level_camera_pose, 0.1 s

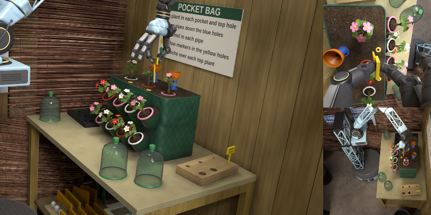R 1 256 1709, -7 100 -7, -84 -10 -54, 1, tips 0 -14 175, 30 95 176, 0 11 177, -30 95 176. Camera 682, 3 27 96, 99 -11 0
R500564677493600493416490446001t500500500i500500500m500500500r500500500

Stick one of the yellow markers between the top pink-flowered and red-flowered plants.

R499566675490599494419488443000t500521490m500466481
